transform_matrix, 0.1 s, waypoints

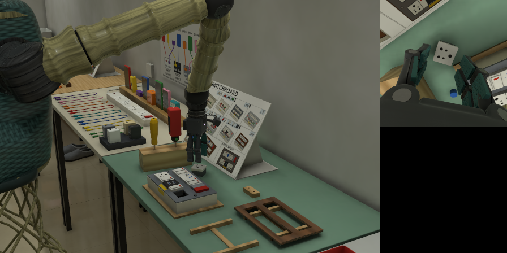R 702 -121 79, 0 0 -100, -85 -53 0, 58. Base. Camera -431 -1473 789, 60 73 -32, 77 -64 -2
matrix: 0.527 -0.850 -0.003 0.702 -0.850 -0.527 -0.003 -0.121 0.001 0.004 -1.000 0.079; gripper: 0.058
base: 0.000 0.000 0.000

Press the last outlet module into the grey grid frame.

matrix: 0.509 -0.861 0.004 0.702 -0.861 -0.509 -0.002 -0.122 0.004 -0.003 -1.000 0.072
base: 0.000 0.000 0.001
